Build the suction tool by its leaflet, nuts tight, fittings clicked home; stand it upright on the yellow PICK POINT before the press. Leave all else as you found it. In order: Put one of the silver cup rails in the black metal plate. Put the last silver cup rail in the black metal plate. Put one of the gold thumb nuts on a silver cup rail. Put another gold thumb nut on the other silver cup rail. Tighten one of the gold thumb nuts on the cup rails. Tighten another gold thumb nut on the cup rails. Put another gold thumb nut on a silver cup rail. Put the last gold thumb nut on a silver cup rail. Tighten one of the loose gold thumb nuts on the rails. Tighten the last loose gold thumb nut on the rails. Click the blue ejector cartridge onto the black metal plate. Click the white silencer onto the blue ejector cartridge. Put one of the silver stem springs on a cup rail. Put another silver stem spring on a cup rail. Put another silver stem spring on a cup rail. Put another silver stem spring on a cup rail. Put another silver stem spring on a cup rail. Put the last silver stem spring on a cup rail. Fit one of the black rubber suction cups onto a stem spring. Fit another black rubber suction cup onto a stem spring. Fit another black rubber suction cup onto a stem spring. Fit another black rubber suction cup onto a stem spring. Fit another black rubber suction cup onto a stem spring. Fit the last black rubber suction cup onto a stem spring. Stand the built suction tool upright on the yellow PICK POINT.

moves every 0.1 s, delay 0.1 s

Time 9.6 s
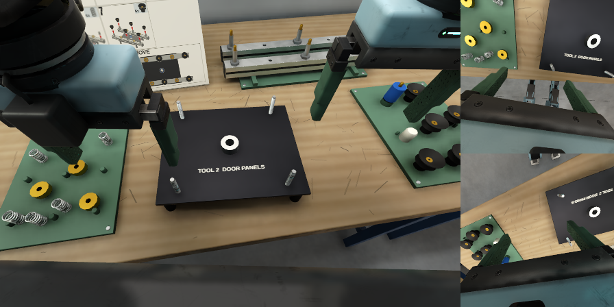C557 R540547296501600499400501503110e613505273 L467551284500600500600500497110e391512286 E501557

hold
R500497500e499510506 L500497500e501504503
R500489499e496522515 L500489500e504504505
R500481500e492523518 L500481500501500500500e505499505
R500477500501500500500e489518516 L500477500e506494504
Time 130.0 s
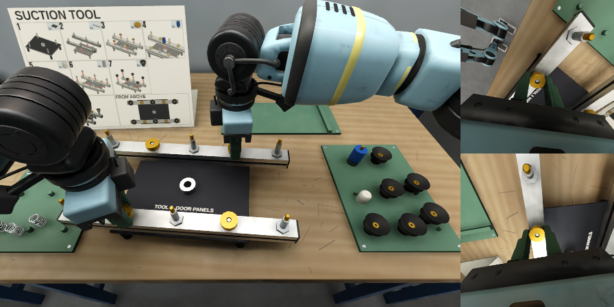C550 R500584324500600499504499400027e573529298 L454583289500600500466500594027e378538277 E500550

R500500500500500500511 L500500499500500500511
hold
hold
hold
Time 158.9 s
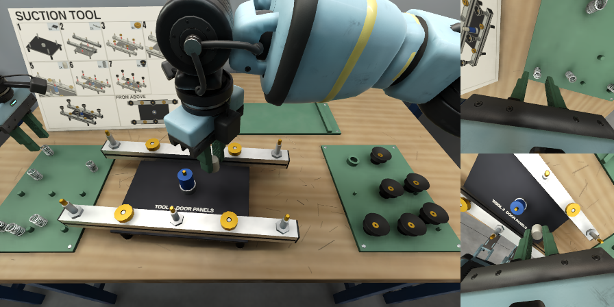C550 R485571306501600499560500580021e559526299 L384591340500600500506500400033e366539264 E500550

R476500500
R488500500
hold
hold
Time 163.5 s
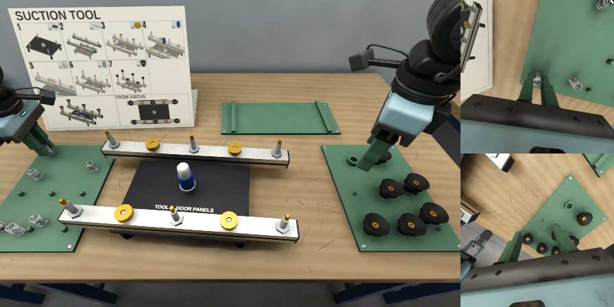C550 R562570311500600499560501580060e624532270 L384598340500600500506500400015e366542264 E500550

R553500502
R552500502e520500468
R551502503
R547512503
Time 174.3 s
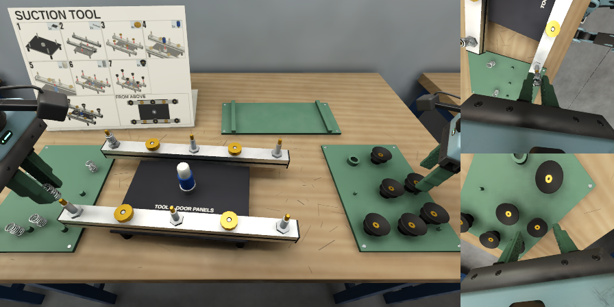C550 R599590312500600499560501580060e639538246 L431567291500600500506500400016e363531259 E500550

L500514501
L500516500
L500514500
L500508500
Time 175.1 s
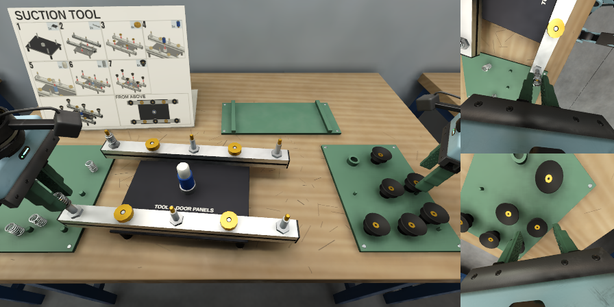C550 R599590312500600499560501580060e639538246 L431574291500600500506500400016e363533258 E500550

L500514500
L500511500500500500515
L500507499
hold
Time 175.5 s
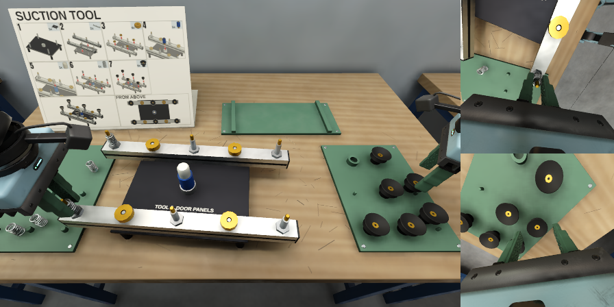C550 R599590313500600499560501580060e639538246 L431580291500600500506500400022e362535258 E500550

hold
L500498500
L500490500
L500478501
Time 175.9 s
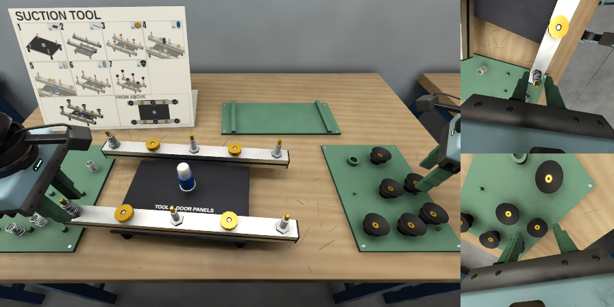C550 R599590313500600499560501580060e639538246 L431579291500600500506500400031e362535257 E500550

L499466501500500500503
L495460503
L482470512500500500500
L468484522
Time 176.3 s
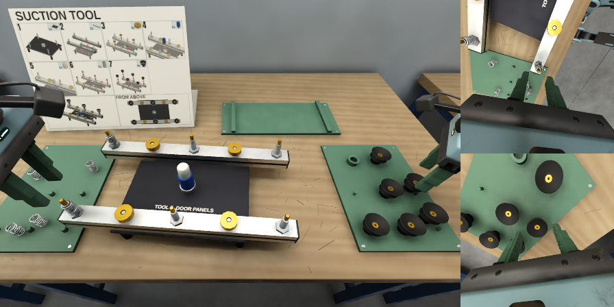C550 R599590313500600499560501580060e639538246 L429565292500600500506500400034e363531258 E500550

L458494527
L456499528
L456500529e493501489
L457500529
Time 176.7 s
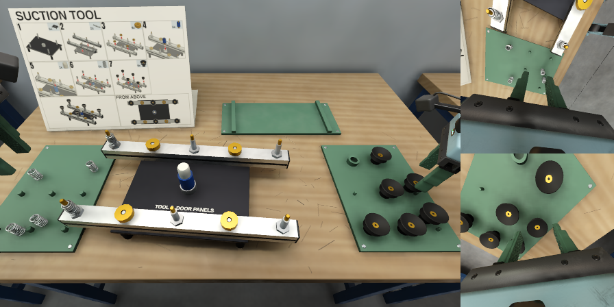C550 R599590313500600499560501580060e639538246 L412562304500600499506499400034e360532253 E500550

L456500529
L457503528
L459509527
L465517524
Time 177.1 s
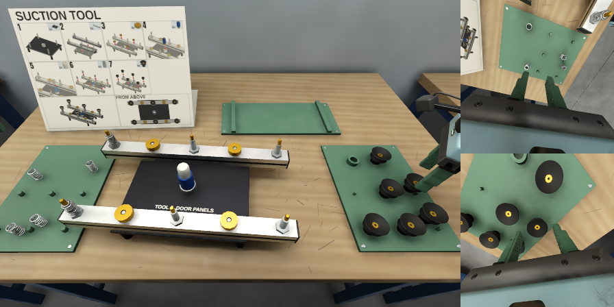C550 R599590313500600499560501580060e639538246 L394562316501600499506499400034e359532251 E500550

L479532514
L493546505
L500550501e497511494
L501545500e497509493
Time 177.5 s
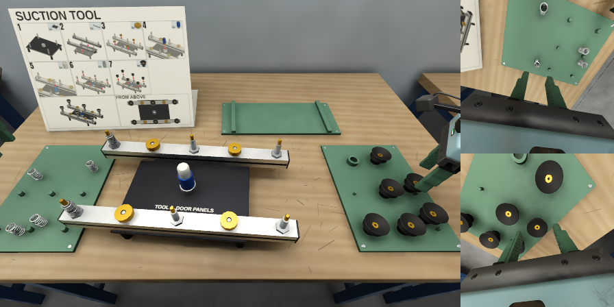C550 R599590313500600499560501580060e639538246 L386578321500600499506499400034e359536251 E500550

L500534500e498508495
L500524500e499504498
L500512500e500502500
hold
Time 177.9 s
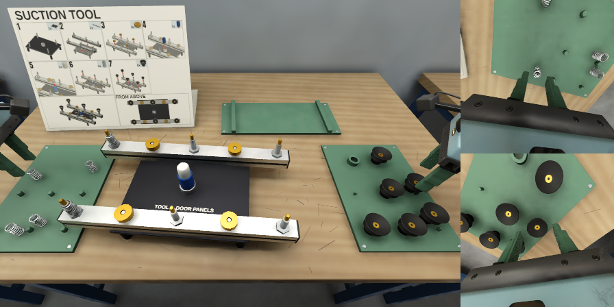C550 R599590312500600499560501580060e639538246 L387591321500600499506499400034e358538249 E500550

hold
hold
L500508500
L500515500
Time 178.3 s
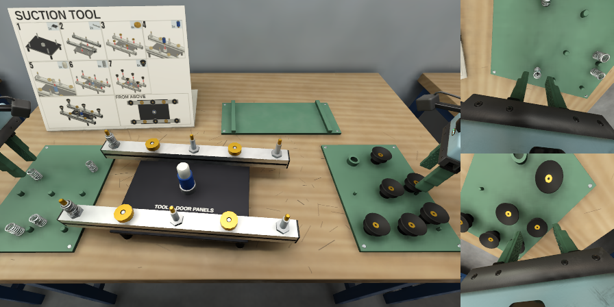C550 R599590312500600499560501580060e639538246 L387591321500600500506500400034e358539249 E500550

L500517499
L500514500
L500508500
hold
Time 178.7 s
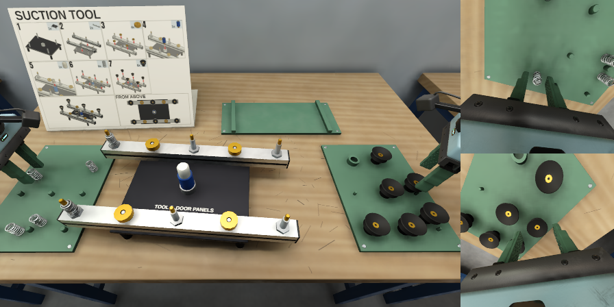C550 R599590312500600499560501580060e639538246 L386598321500600500506499400034e358541249 E500550

hold
L500500500500500500467
hold
hold
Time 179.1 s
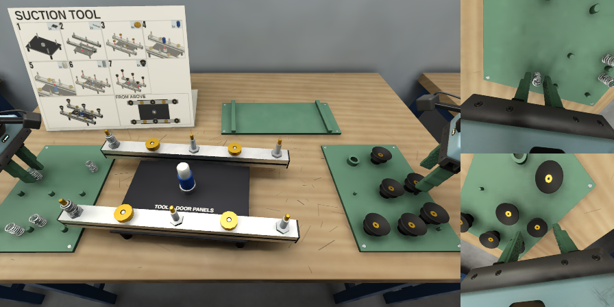C550 R599590312500600499560501580060e639538246 L386598321500600500506500400018e358541249 E500550

hold
hold
hold
L500489500
L501476500
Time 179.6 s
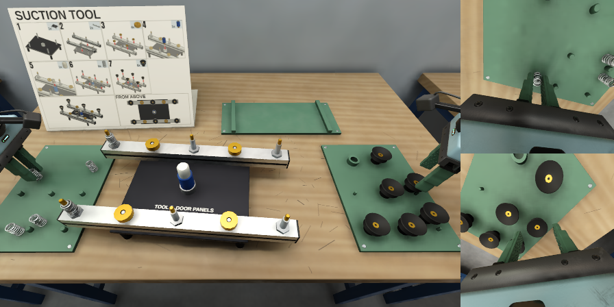C550 R599590312500600499560501580060e639538246 L386598321500600499506499400015e358541249 E500550

L504463500
L509455501
L518453502e505486512
L528457502e508486517
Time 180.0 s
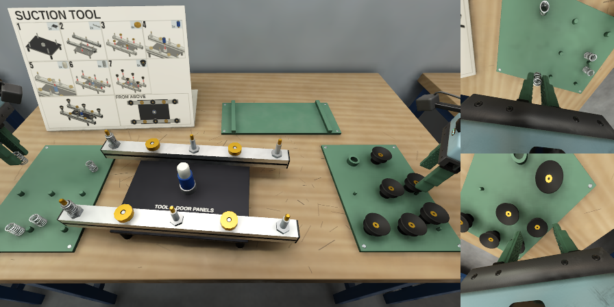C550 R599590312500600499560501580060e639538246 L389581321500600500506500400015e359538250 E500550

L538466502500500500500e511488521
L546476504e514489525
L551487504
L553494504
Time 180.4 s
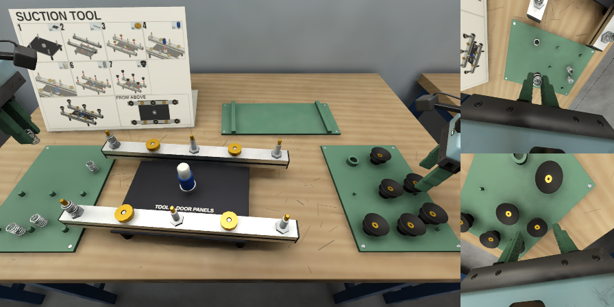C550 R599590313500600499560501580060e639538246 L407568323500600500506500400015e363533259 E500550

L554497504
L554500504
L555501504e527494530
L555500504
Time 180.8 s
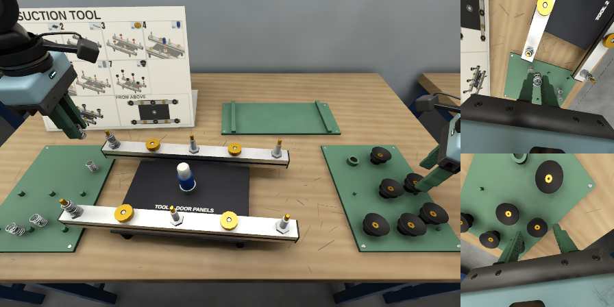C550 R599590312500600499560501580060e639538246 L433567324500600500506500400015e376530275 E500550

L554499505
L554500505
L554501504
L554500504e538495523
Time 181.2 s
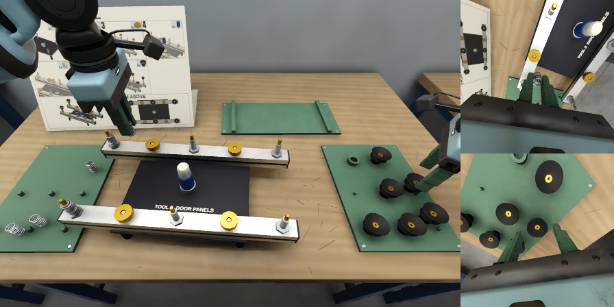C550 R599590312500600499560501580060e639538246 L454567326500600500506500400015e387529284 E500550

L551500504e540495521
L547499503e537496517
L537500502e530496512
L525500502
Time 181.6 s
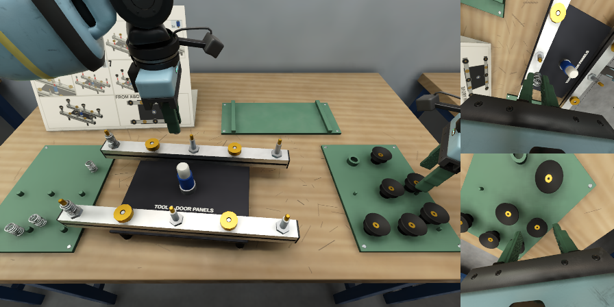C550 R599590312500600499560501580060e639538246 L476566327500600500506500400015e407526295 E500550

L512499501
L503501500
hold
hold
L500507500
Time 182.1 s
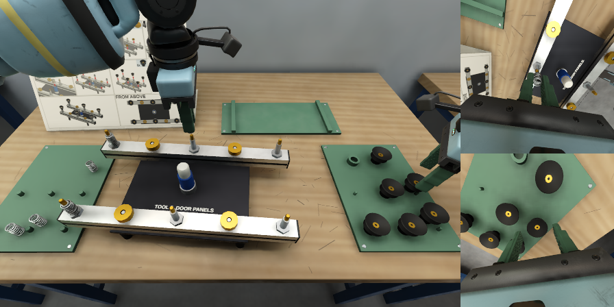C550 R599590312500600499560501580060e639538246 L480567327500600500506500400015e410526296 E500550

L500514501
L500516501
L500514500
L500509499
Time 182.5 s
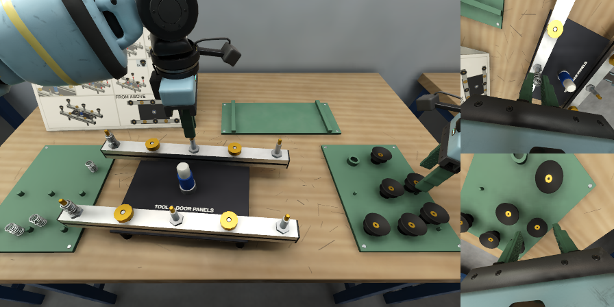C550 R599590312500600499560501580060e639538246 L480571327500600500506500400015e410529296 E500550

hold
hold
hold
L500506501
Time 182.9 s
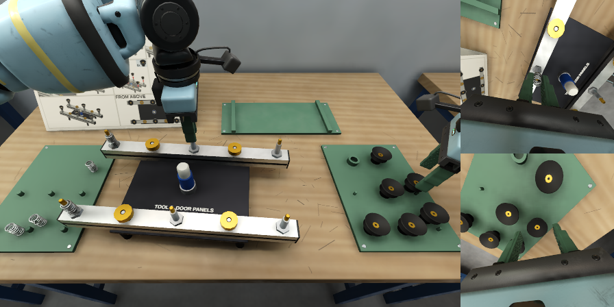C550 R599590312500600499560501580060e639538246 L480573327500600500506500400015e409530296 E500550

L500512500
L500514500
L500512500500500500515
L500507500
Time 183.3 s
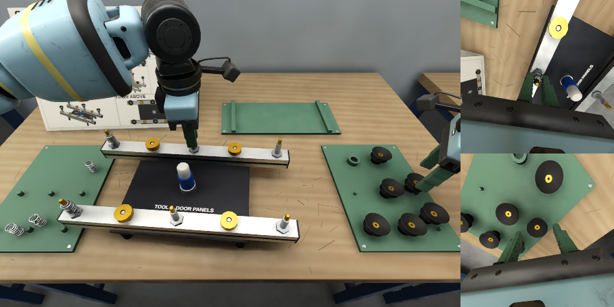C550 R599590312500600499560501580060e639538246 L480579327500600500506500400018e409533296 E500550

hold
hold
L500498500500500500503
L500489500
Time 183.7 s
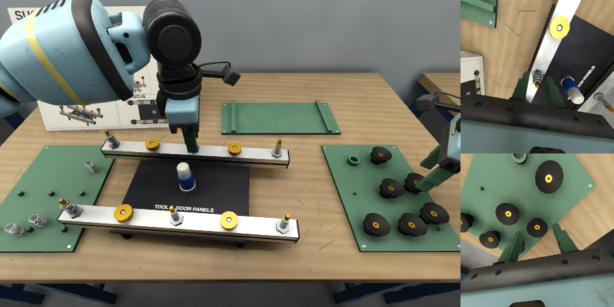C550 R599590312500600499560501580060e639538246 L480579327500600500506500400033e409533296 E500550

L499478500
L496467498
L490461495e493478495
L475469488
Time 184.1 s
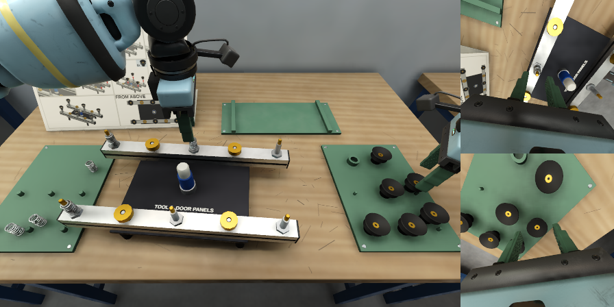C550 R599590312500600499560501580060e639538246 L478566326500600500506500400033e408527295 E500550

L461483482
L454494479
L452498478
L453501478e457502472
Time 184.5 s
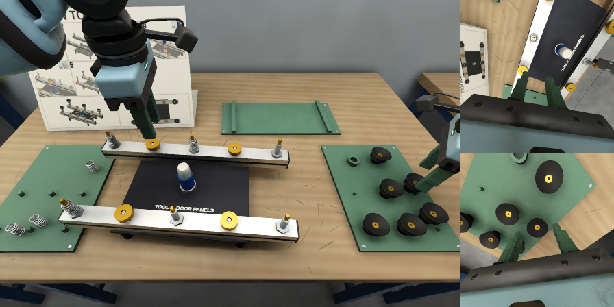C550 R599590312500600499560501580060e639538246 L462562319500600501506501400033e396526289 E500550

L453501478
L453500477
L452500477
L452500478
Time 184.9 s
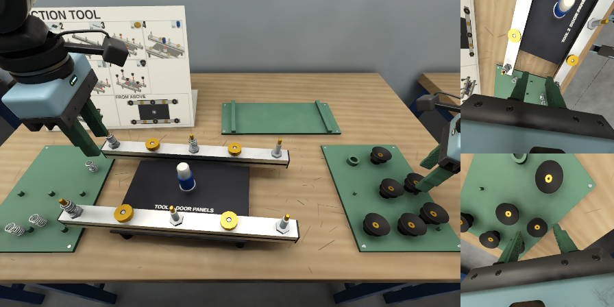C550 R599590312500600499560501580060e639538246 L441562310500600501506501400033e377528276 E500550

L453500478
L453500478
L452500478
L453500478
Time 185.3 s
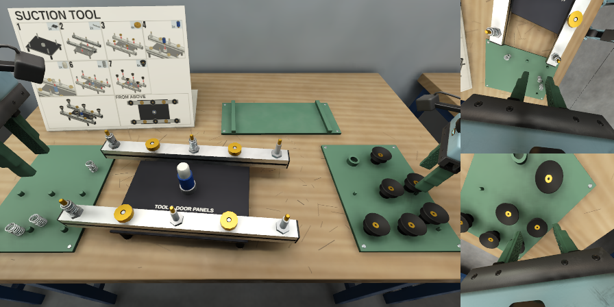C550 R599590312500600499560501580060e639538246 L420562300500600500506500400033e363531258 E500550

L454502478
L455508479
L460517481
L474532488
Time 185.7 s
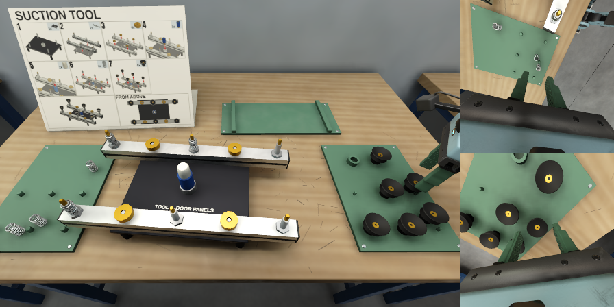C550 R599590312500600499560501580060e639538246 L399565290500600500506500400033e353534232 E500550

L488545495
L497548499
L500545500
L500534500
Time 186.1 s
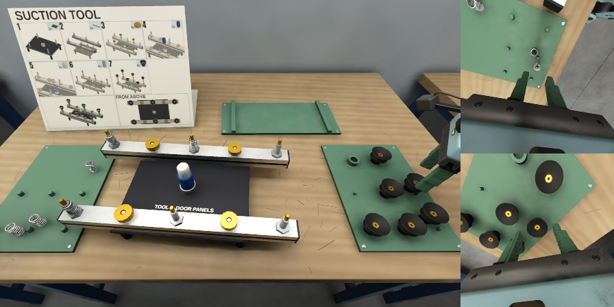C550 R599590312500600499560501580060e639538246 L395583289500600500506500400033e352536225 E500550

L500523500
L500512500
hold
hold
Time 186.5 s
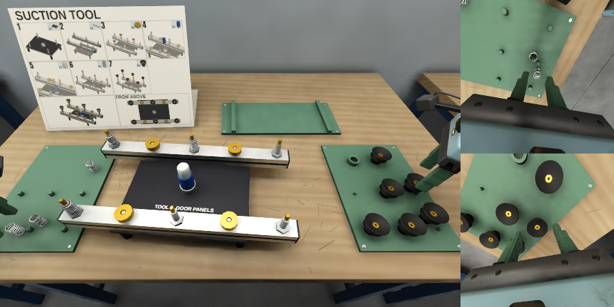C550 R599590312500600499560501580060e639538246 L395591289500600500506500400033e352537225 E500550

hold
L500507500
L500515500
L500517500
L500513500
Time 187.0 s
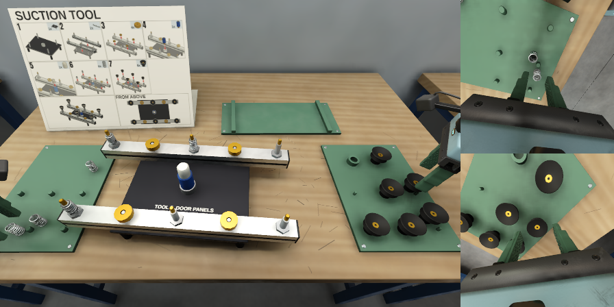C550 R599590312500600499560501580060e639538246 L395596289500600500506500400033e352538225 E500550

L500508500
hold
hold
L500500500500500500467
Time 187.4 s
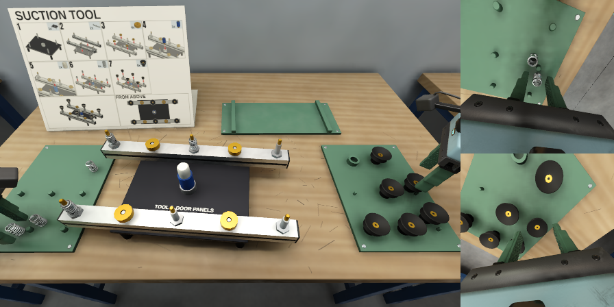C550 R599590312500600499560501580060e639538246 L395598289500600500506500400033e352538225 E500550

hold
hold
hold
hold
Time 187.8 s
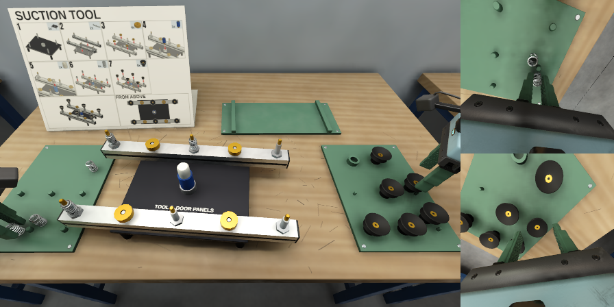C550 R599590312500600499560501580060e639538246 L395598289500600500506500400016e352538225 E500550

hold
L500488500
L501476500
L504464500
L508456500
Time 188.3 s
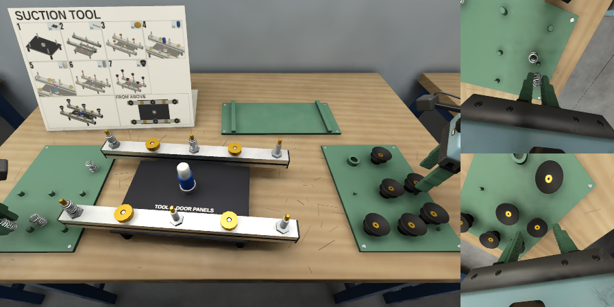C550 R599590312500600499560501580060e639538246 L396592289500600500506500400016e352538225 E500550

L517454500
L527457500e503494527
Re501498500 L538466500e507491535
L546476500e510490542
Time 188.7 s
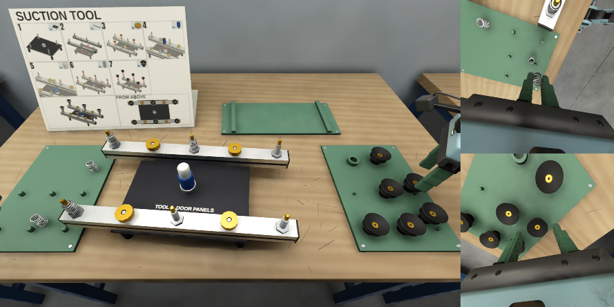C550 R599590313500600499560501580060e639539246 L405573289500600501506501400016e353536232 E500550

L551486499e513491546
L553493499
L554499499
L554500500
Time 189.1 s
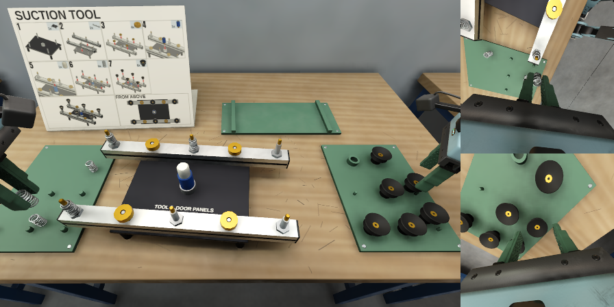C550 R599590312500600499560501580060e639538246 L427567288499600500506500400016e359532251 E500550

L554500500
L554500499e536489546
L554500499e540488543
L554500500e543489540
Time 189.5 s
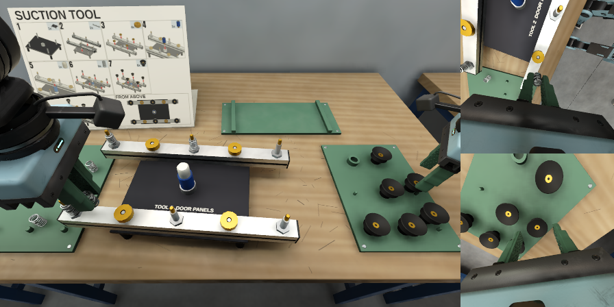C550 R599590312500600499560501580060e639538246 L450567288499600500506500400016e373528272 E500550

L551500500
L547500500
L536500499
L525500499
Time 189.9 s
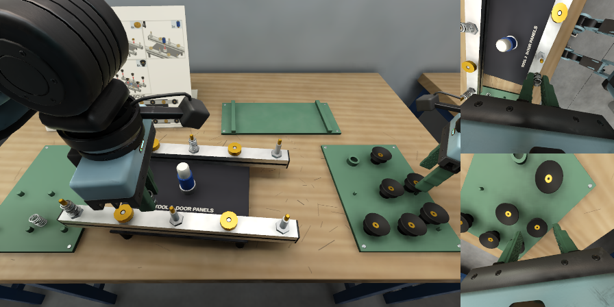C550 R599590312500600499560501580060e639538246 L473567287499600500506500400016e396524289 E500550

L512500500
hold
hold
hold
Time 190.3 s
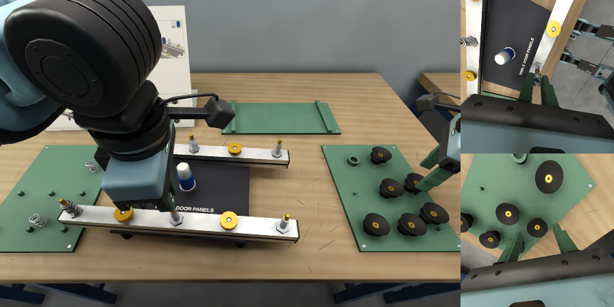C550 R599590312500600499560501580060e639538246 L476567287500600500506500400016e399524291 E500550

hold
L500507500
L500513500
L500516500
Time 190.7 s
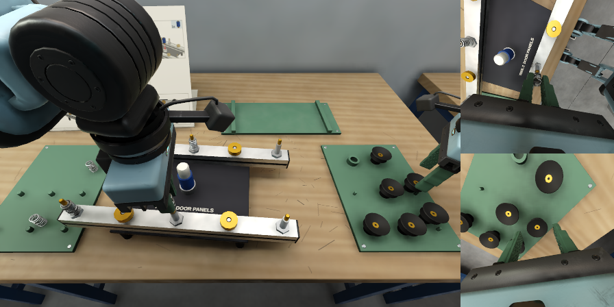C550 R599590312500600499560501580060e639538246 L476569287500600500506500400016e399524291 E500550

L500514500
L500509500
hold
hold
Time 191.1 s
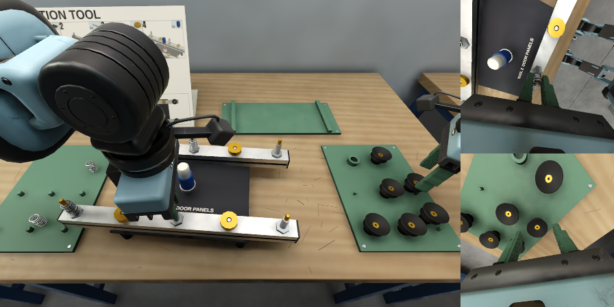C550 R599590312500600499560501580060e639538246 L476574287500600500506500400016e399528291 E500550

hold
L500506500
L500512500
L500514499
L500512500500500500515
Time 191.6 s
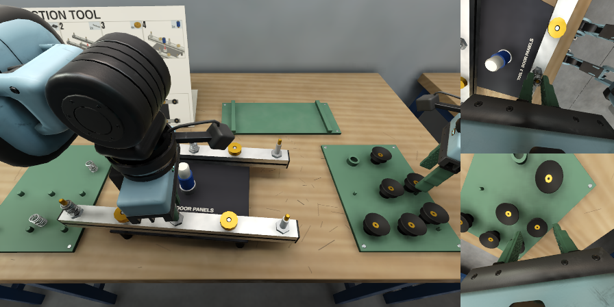C550 R599590312500600499560501580060e639538246 L476576287500600500506500400016e399529292 E500550

L500507500
hold
hold
L500498500
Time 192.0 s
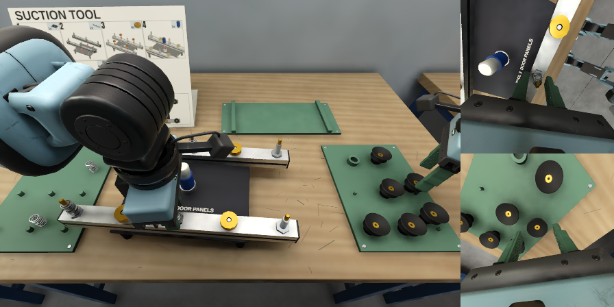C550 R599590312500600499560501580060e639538246 L476580287500600500506500400031e399531292 E500550

L500489500e500490499
Re500504500 L499478500500499500500
L495466501500497500503
L487461501500496500500
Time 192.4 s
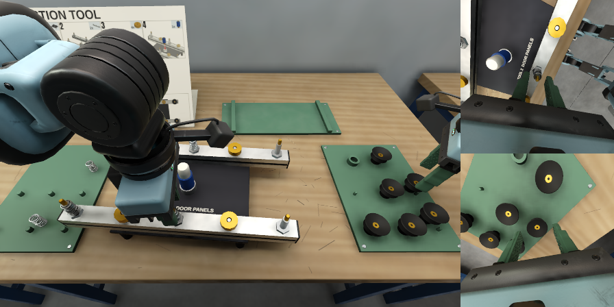C550 R599590312500600499560501580060e639538246 L476573287500600500507500400031e399528291 E500550

L471469502500496500500
L456484503500496500500
L448494503500496500500e454503467
L447499504500496500500
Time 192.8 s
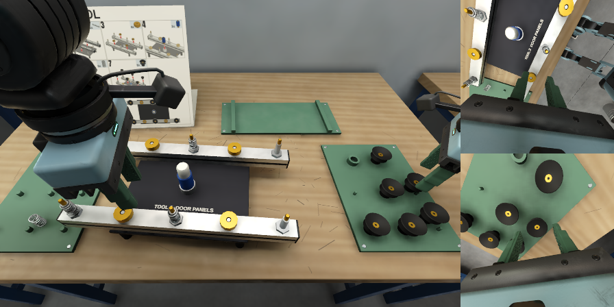C550 R599590312500600499560501580060e639539246 L459562289500600501514501401034e383524280 E500550

L447500504500496501500
L447501504499496501500
L447500504500496501500
L447500504500496500500
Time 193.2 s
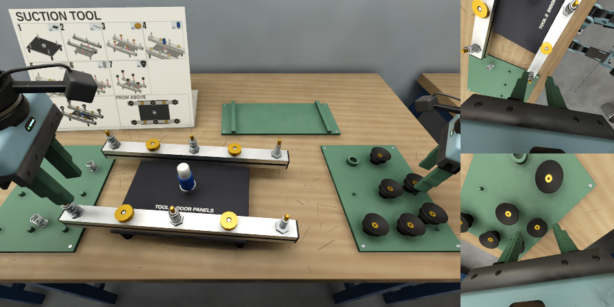C550 R599591313500600499560501580060e639539246 L438562291500600500519500402034e370528268 E500550

L447500504500496500500
L447501504500495501500
L449507504500495501500
L454515503500495500500
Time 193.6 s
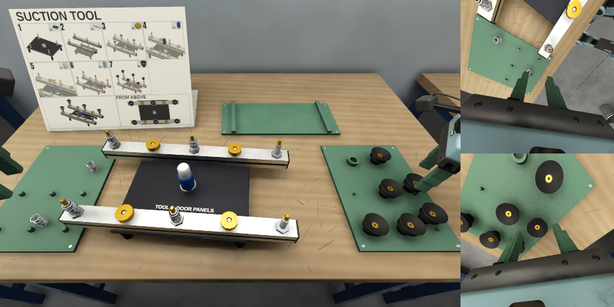C550 R599591313500600499560501580060e639539246 L415563293500600500526500403034e358532249 E500550

L469531502500495500500
L485544501500496501500
L495549501500496501500
L499546501500496500500
